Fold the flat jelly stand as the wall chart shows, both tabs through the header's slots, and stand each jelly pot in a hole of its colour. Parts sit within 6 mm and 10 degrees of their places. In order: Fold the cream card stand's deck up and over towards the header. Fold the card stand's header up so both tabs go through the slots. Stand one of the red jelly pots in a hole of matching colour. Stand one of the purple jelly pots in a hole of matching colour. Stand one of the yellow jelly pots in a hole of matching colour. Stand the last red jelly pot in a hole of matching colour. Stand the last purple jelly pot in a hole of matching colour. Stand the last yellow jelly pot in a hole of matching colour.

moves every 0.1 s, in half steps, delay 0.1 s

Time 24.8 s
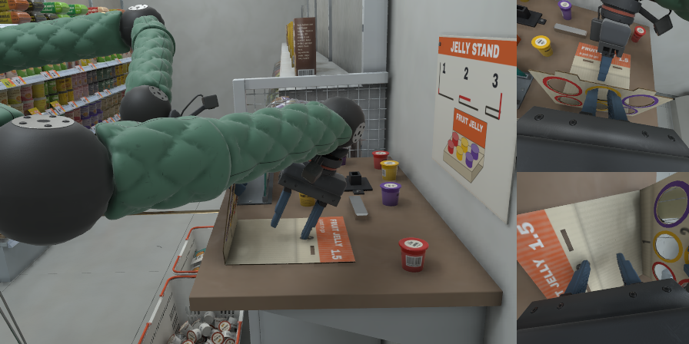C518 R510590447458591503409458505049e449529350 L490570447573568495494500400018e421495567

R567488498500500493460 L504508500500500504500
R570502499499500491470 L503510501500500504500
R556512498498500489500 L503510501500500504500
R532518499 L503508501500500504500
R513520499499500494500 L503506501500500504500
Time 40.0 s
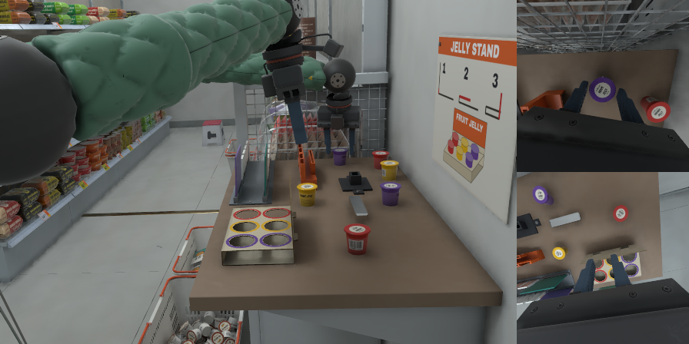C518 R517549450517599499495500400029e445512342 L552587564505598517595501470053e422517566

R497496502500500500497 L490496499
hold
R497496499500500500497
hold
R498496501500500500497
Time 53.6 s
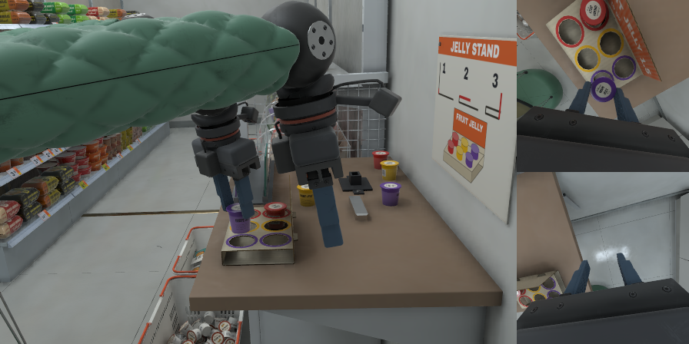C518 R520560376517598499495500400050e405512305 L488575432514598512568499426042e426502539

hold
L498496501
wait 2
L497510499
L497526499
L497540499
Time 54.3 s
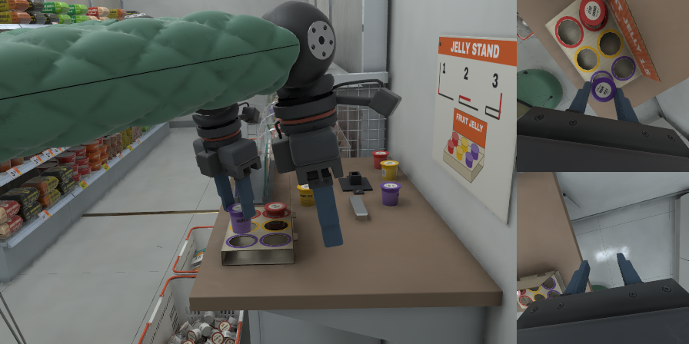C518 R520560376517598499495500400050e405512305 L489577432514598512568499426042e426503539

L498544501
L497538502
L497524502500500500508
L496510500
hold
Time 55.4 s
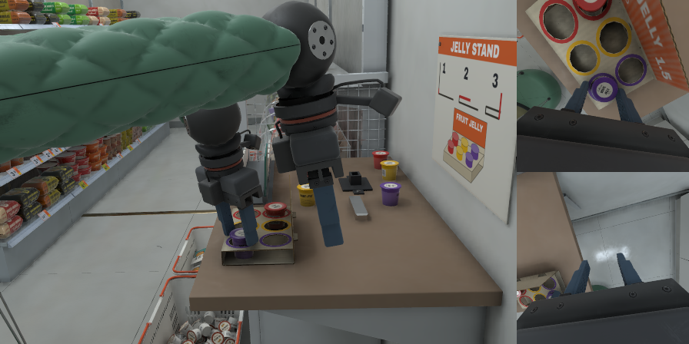C518 R520560378517598499496500400050e407512306 L489585432513598512568500426050e426507538

R531500591501500497500 L472470569
R538500606500500496500 L467474591
R537500609500500496500 L464478598
R536502607500500496500e579508571 L463478599
R537502604500500496503 L462476597
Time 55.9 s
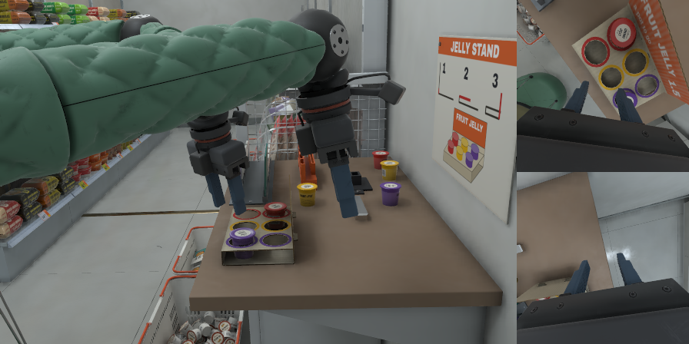C518 R529561402520598499495500400050e424515318 L483578450514598512568499426050e423501558

R537500604 L462476594
R537500604501500494500 L463478596
R537500604 L464480598
R537500604500500496500 L463478599
R537500604500500496500 L463478596
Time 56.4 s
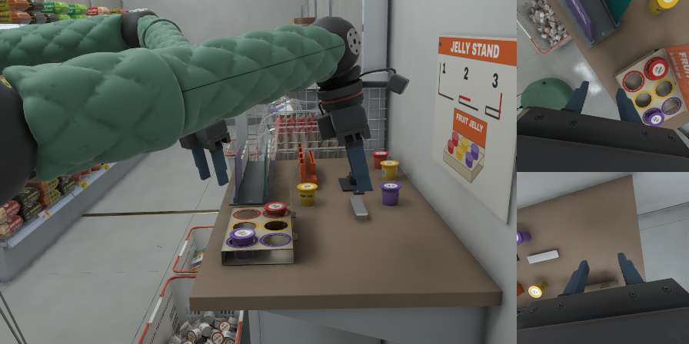C518 R540563430523597499495500400053e442517337 L473573476514598512568499426050e415496584

R534500604500498496500 L464478593
R537502604e558502601 L462478594
R538502606500500496503e554506605 L463478596
R536500603501500494500e548512604 L465478595
R535504605501500494500e547508610 L463478596
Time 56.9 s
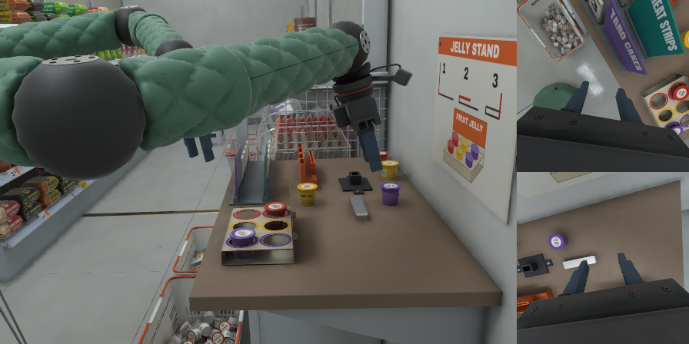C518 R551564458526597498496500400053e457517361 L464568502514598512568499426050e402492608

R535502601e542508613 L462480594e439502573
R537498604500500496500 L466476597e437492570
R537498604500500496500 L467476594
R534502604500500496500 L466484585
R537500604501500494500 L473484566
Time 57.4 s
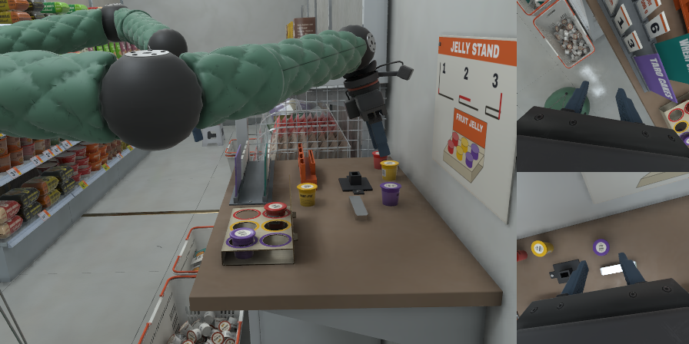C518 R563566490529596498496500400056e468518395 L454562531514598512568499426050e379489633

R535502601501500494500 L481488545
R536504600500500496500 L489492521
R536506603500500496503
R534516596500500496500
R530530583500500496500
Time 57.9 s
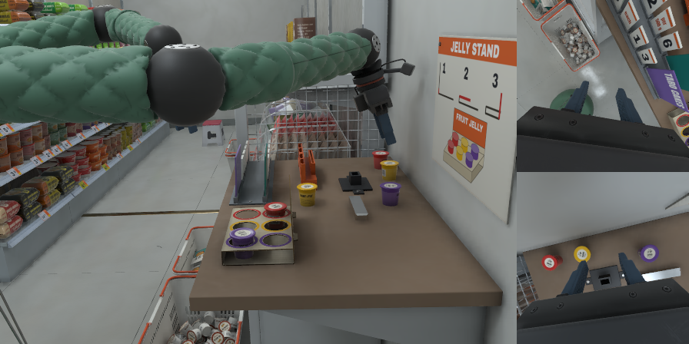C518 R574567518532595499495500400057e470517428 L451561539514598512568499426050e375489637

R517540553500500496500
R504540518500500496500
R500524496
hold
hold
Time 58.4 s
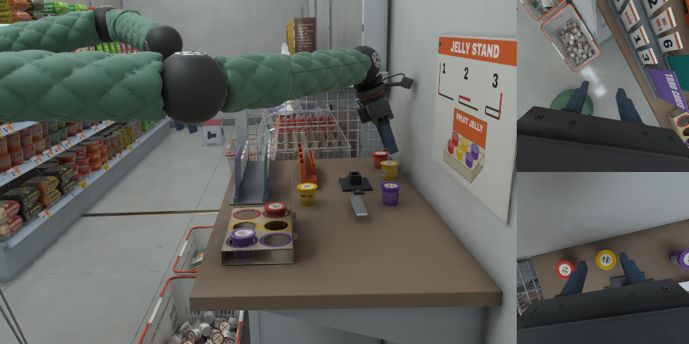C518 R577576528534594498495499400059e469521437 L451561540514598512568499426050e375489637

hold
hold
hold
R497496499 L499498498
L498498497
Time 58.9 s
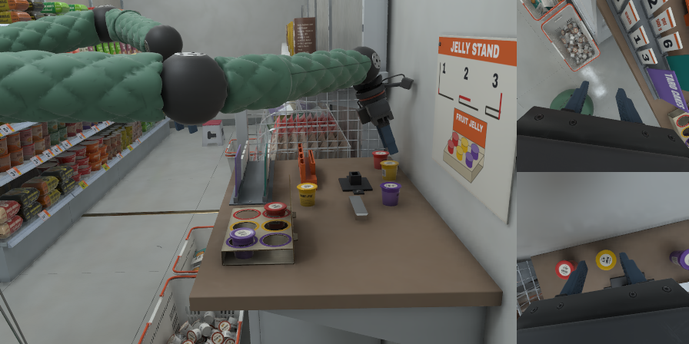C518 R577576528534594498495500400059e469521437 L451561540513598512568499426050e375489637

L498498497
hold
hold
R496508498
R497522495
R496534493
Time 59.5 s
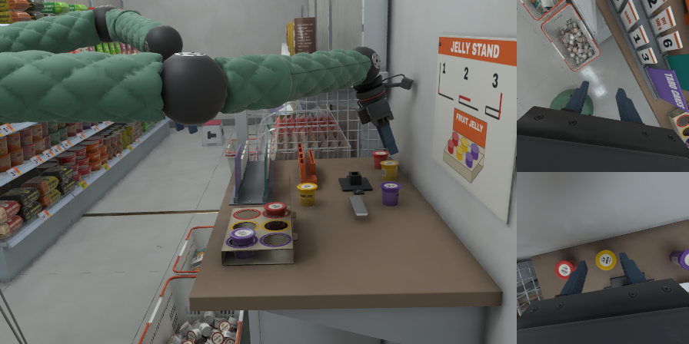C518 R577577528534594498495500400059e469521437 L451561539514598512568499426050e375489637

R496540493500500500497
R495532496
R497520499502500499497
R497508499
hold
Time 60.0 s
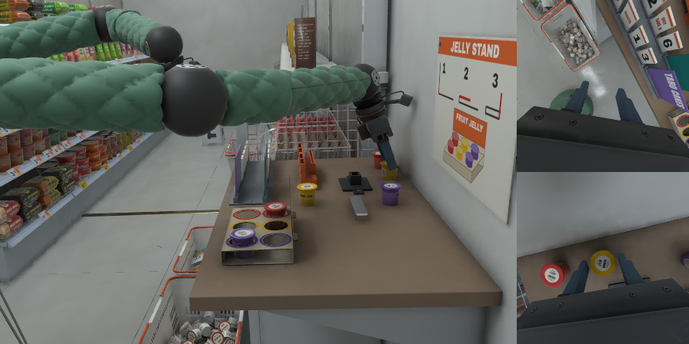C518 R577586527534594498495500400053e469525436 L451561539513598512568500426050e375489637

hold
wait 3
R497496499500500500497
hold
hold
R496496498500500500497
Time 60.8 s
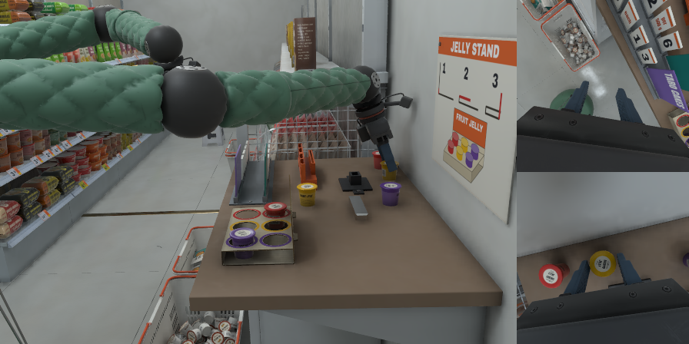C518 R577587527534594499495500400050e469526436 L451561539513598512568500426050e375489637

hold
R497496499500500500497
hold
R497496499500500500497
hold
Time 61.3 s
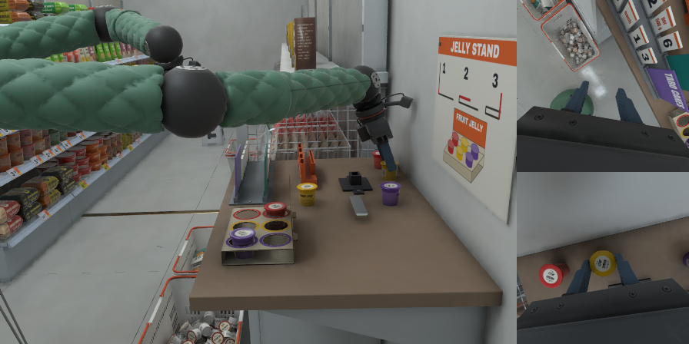C518 R577587527534594499495500400044e469526437 L451561539514598512568500426050e375489637

hold
R496484498
R496466498
R496440498
R495412496
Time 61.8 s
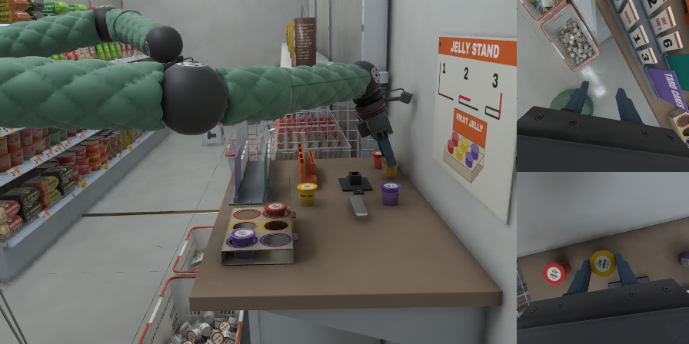C518 R577583527534594498496500400043e469524436 L451561539513598512568500426050e375489637

R488396489
R478394480
R467400466
R455414450
R444432436e502490428
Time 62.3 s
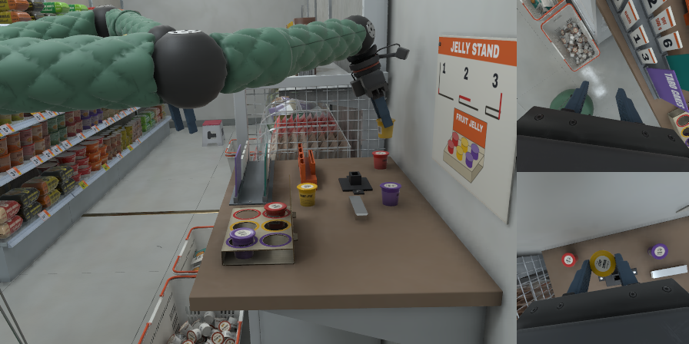C518 R572557521535594498495500400043e470512426 L451561539514598512568499426050e375489637

R434450428
R429470424
R426484419
R425494417
R423498418
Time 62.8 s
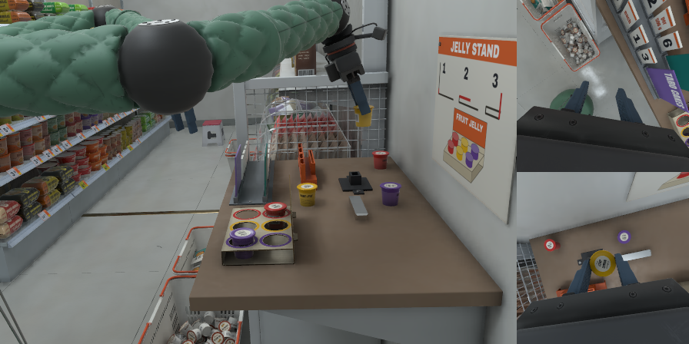C518 R553547501535594499496500400043e468509397 L451561539514598512568500426050e375489637

R425498422
R424500420
R423500418
R424500420
R421498419
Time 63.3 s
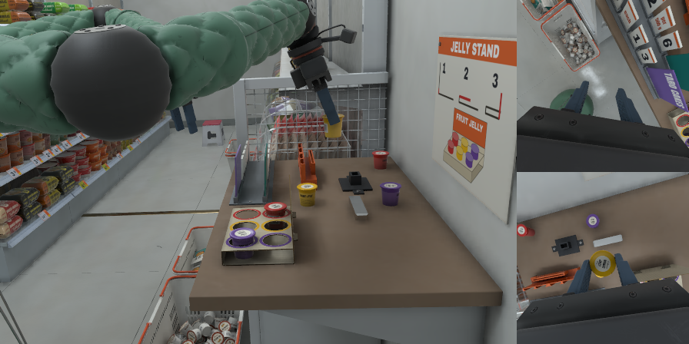C518 R534547479535594499496500400043e460511369 L451561539513598512568500426050e375489637

R424498420
R425504422
R424514420
R431532427
R437554433
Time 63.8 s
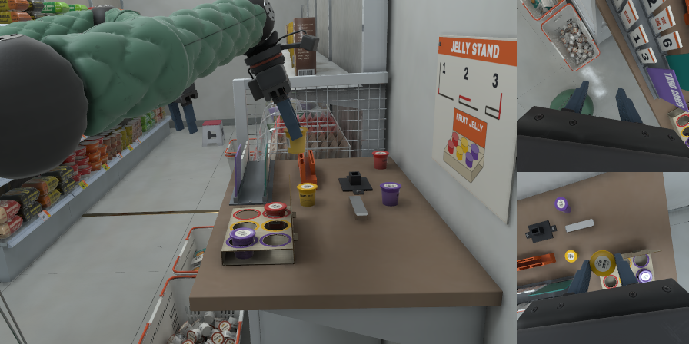C518 R514550457535594499496500400043e447512345 L451561539514598512568500426050e375489637

R450572451
R465590467e475526471
R481584484
R490564492
R494538499
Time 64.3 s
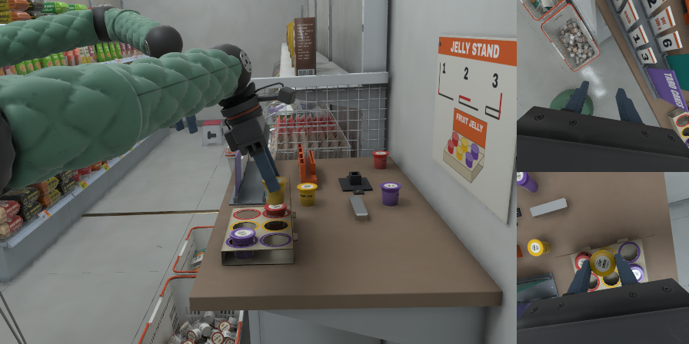C518 R504571447534594499495500400043e437518332 L451561539513598512568500426050e375489637

hold
hold
hold
hold
R497512499
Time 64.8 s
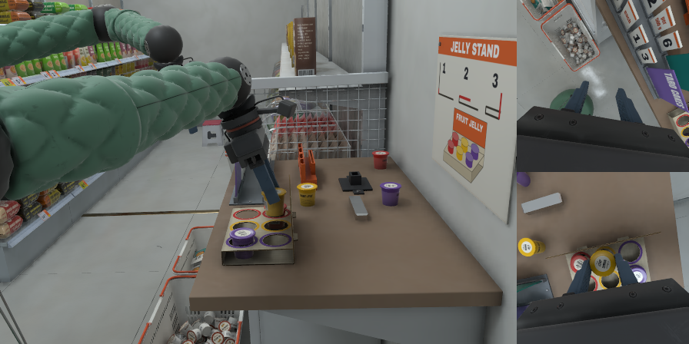C518 R504574447534594499495500400043e436520331 L451561539513598512568500426050e375489637

R497528499
R497542499
R498546501
R498538501
R498526501500498500507
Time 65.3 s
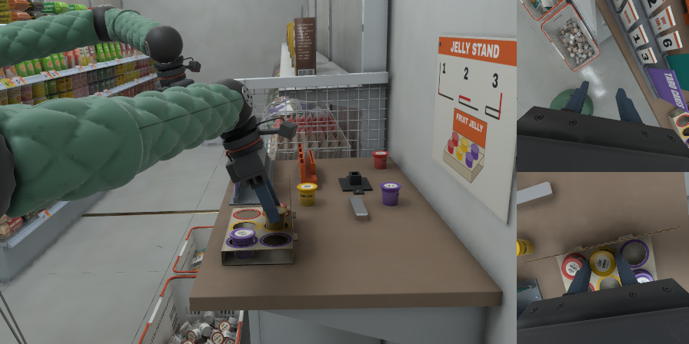C518 R504584447534594499496500400043e436523331 L451561539513598512568500426050e375489637

R496512500
hold
hold
R498496501
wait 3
R497478502
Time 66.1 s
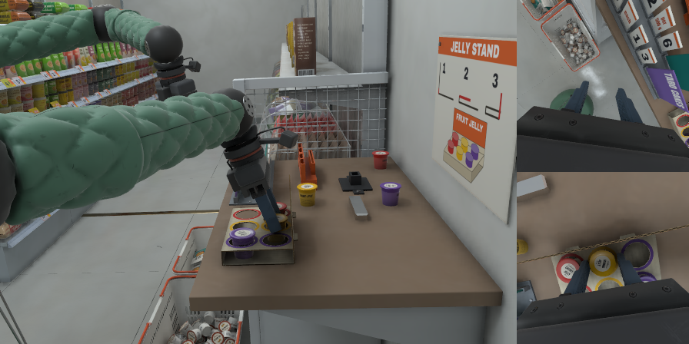C518 R504587447534594499496500400050e436524331 L451561539513598512568500426050e375489637

R497456502
R498430501e508476505
R499412503
R509406518
R523412537500500500503
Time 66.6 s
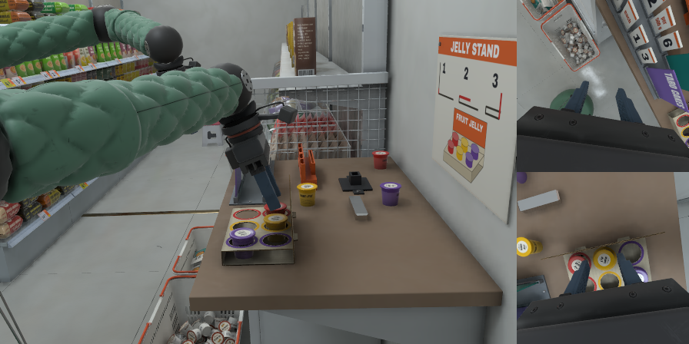C518 R505571447534594499496500400050e438518332 L451561539513598512568500426050e375489637

R541446562
R555474581
R558494589
R558496589
R556496585
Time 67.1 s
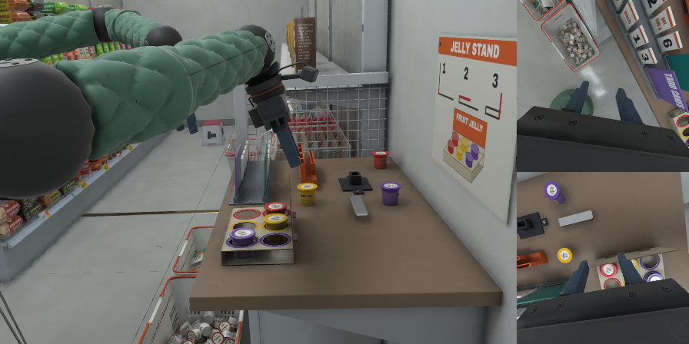C518 R516562464533594499496500400053e449517348 L451561539513598512568500426050e375489637

R556494585
R557494587e547498602
R557496587e542498606 Le507504496
R558496589
R558496589499500498503
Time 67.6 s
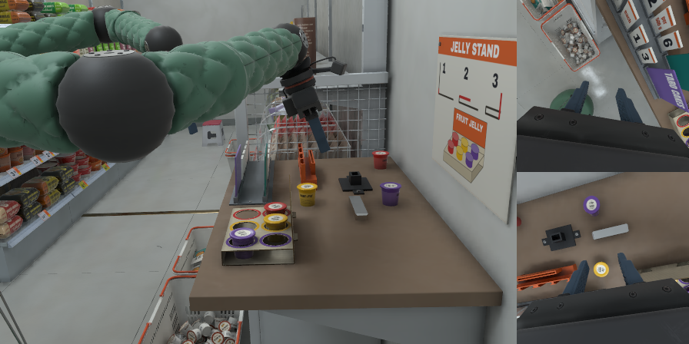C518 R533562487533594499496500400053e462517373 L451561539513598512568500426050e375489637

R556500583
R558496589
R558496589
R558496589
R558496586
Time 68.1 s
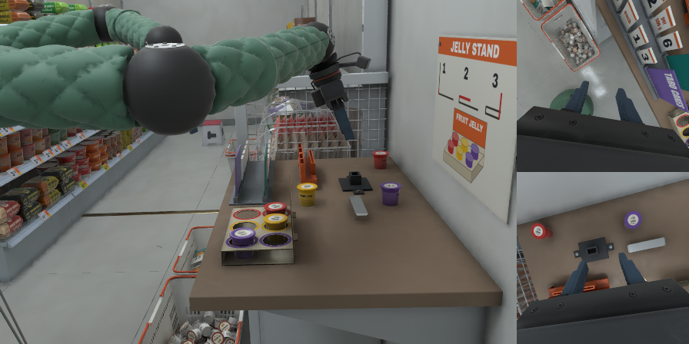C518 R549562511533594498496499400056e469516401 L451561539513598512568500426050e375489637

R557496584501500497500
R558494586
R557496584
R554500582
R551508579
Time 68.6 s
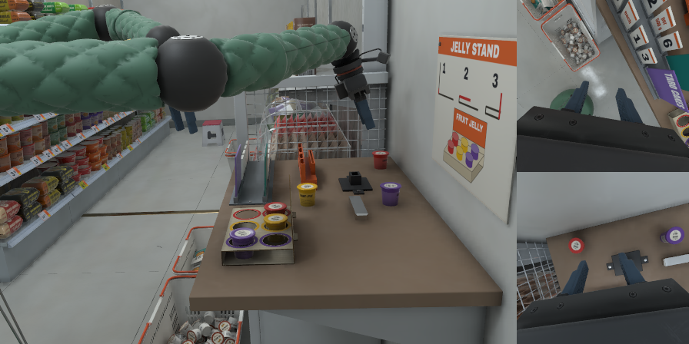C518 R566562535533594498496500400056e470514435 L451561539513598512568500426050e375489637

R541528562
R528550544
R517558523
R504552507
R499532494
